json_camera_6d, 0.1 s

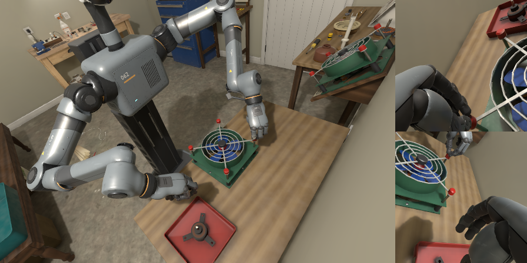R -56 204 596, 21 67 71, 94 -35 5, 50, tips 17 14 123, 27 80 124, 6 80 125, -13 40 66. L 236 16 753, 22 68 70, -11 -70 71, 0, tips 17 -39 123, 24 -53 124, 6 -49 122, -13 -40 66. Base. Camera 731, -20 -66 -72
{"right": {"position": [-0.056, 0.204, 0.596], "rotation": [-0.281, -0.656, 0.700, 0.937, -0.346, 0.053], "gripper": 0.050, "thumb": [0.017, 0.014, 0.123], "index": [0.027, 0.080, 0.124], "middle": [0.006, 0.080, 0.125], "ring": [-0.013, 0.040, 0.066]}, "left": {"position": [0.236, 0.016, 0.753], "rotation": [-0.970, 0.230, 0.077, -0.110, -0.698, 0.707], "gripper": 0.000, "thumb": [0.017, -0.039, 0.123], "index": [0.024, -0.053, 0.124], "middle": [0.006, -0.049, 0.122], "ring": [-0.013, -0.040, 0.066]}, "base": [0.000, 0.000, 0.000]}

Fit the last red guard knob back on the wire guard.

{"right": {"position": [-0.052, 0.206, 0.595], "rotation": [-0.282, -0.659, 0.697, 0.938, -0.343, 0.055], "gripper": 0.050, "thumb": [0.017, 0.014, 0.123], "index": [0.026, 0.080, 0.124], "middle": [0.006, 0.081, 0.125], "ring": [-0.013, 0.040, 0.067]}, "left": {"position": [0.241, 0.026, 0.767], "rotation": [-0.973, 0.223, 0.066, -0.115, -0.708, 0.697], "gripper": 0.000, "thumb": [0.017, -0.044, 0.121], "index": [0.024, -0.054, 0.124], "middle": [0.006, -0.049, 0.123], "ring": [-0.013, -0.040, 0.065]}, "base": [0.000, 0.000, 0.000]}
